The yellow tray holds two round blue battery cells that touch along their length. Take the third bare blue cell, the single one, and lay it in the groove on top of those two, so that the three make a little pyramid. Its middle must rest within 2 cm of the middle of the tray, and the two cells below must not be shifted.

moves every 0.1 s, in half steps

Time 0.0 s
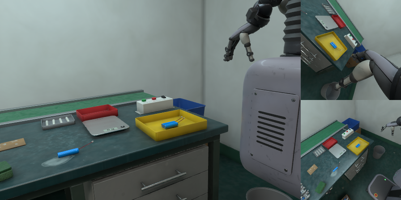C513 R573510428500600500452500588081t513490603i518589604m503590605r489590602e647505399

R497498499
hold
Ri501500500r500491501
Rm501500500r500464495
Ri502500500m502500500r502447472
Rr502458456
Rr502483465
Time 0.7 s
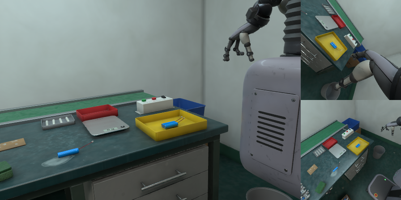C513 R572509428500600500452500588081t513490603i520589604m505590605r491536576e647505399

Rr501497483
Rr500499494
Rt500501500i500499500m500499500r500500495
R486504498499500503500t500509501i500488501m500491500
R466510498498500505500t500512501i500485501m500488500
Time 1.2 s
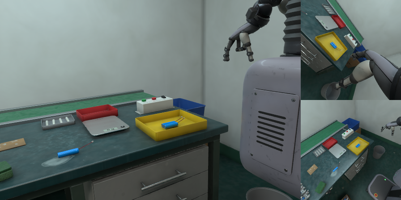C513 R572510428500600500452500588080t513492604i520584605m505587605r491534556e647505399

R437516498498498510500t500514501i500487500m500488500
R411524499497498512500t500513500i500489500m500488500
R390530500496498515500t500512500i500488500m500488500
R376534498495498518500t500513500i500489500m500488500
R369538497495498518500t500505500i500495500m500493500
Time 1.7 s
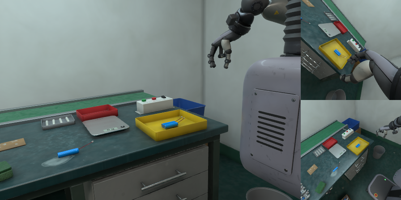C513 R554515428491600497452498588040t513513605i520563605m505567605r492534555e640498404

R364540497495498518500t500503500i500497500m500495500
R364542497495498518500i500499500m500499500
R365544499495500518500t500507499i500495499m500496499r500500499
R365544499497500517500t500503500i500499500m500498500r500500501
R365546499498498519500t500508499i500497500m500495499r500500499
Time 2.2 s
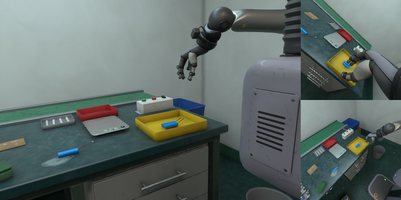C513 R526523428480598493451496587028t513519604i520559605m505561605r492534555e623488412

R366548496498498519500t500499500i500502500m500500501r500500501e394492538
R366548496496498520500i500502500m500501500
R367550498495498518500
R367552498495498518500
R369554497495498518500
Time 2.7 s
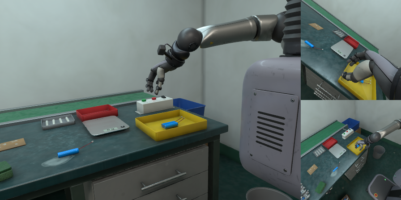C513 R499534427468594490451493587029t513518604i520560605m505561605r491534556e600488418

R369556497496498520500
R371558498498500519500
R371562498498500519500
R374566499497500517500e391560502
R376568498495498518500
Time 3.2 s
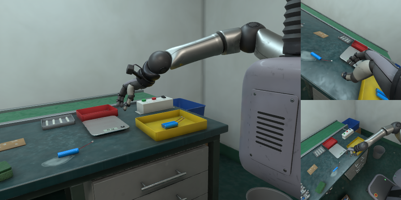C513 R472546427457589486451490587030t513518604i520561605m505561605r491534556e576495420

R378572499496498520500
R381574500496500520500
R392574500498500519500
R407568499497500517500
R428556501498500514500
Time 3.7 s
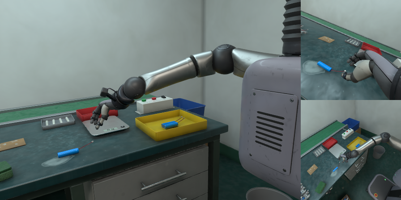C513 R448561426447583482451487587030t513518604i520561605m505561605r491534556e556510416

R447544500499500512500
R463530502500500509500
R476520500499500507500
R487512500
R493508499
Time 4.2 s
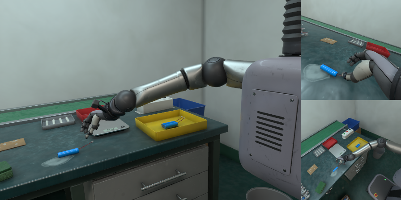C513 R440568426442579481452486587030t513518604i520561605m505561605r491534556e550518413

R496504500501500502500
hold
hold
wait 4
R501496497
hold
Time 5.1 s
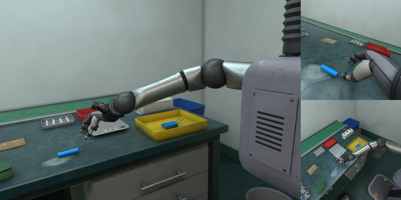C513 R439568426441579481452485587030t513518604i520561605m505561605r491534556e549519412

R501496497
hold
hold
R490504493499500498500
R481512487498502496500
R467522480499502494500
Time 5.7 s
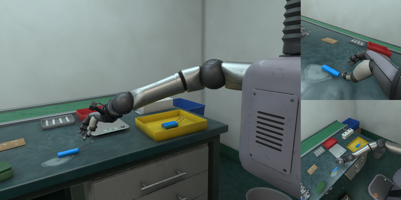C513 R437569425442579481452486587030t513518604i520561605m505561605r491534556e548519411

R460530477499502494500
R460534477499502494500
R466538478497502495500
R473536484497502495500
R479532488
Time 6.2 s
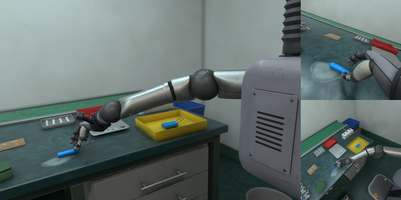C513 R430577421446582480453490588030t513518604i520561605m505561605r491534556e539525402

R486524489
R489518492
R493512494502500499500
R496508495
R499504498
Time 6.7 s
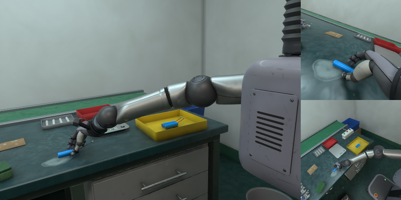C513 R428581420446582481453490588030t513518604i520561605m505561605r491534556e536529397

hold
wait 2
Rt500505500i500495500m500496500
hold
Ri500495500m500496500
Rt500504500i500495500m500496500
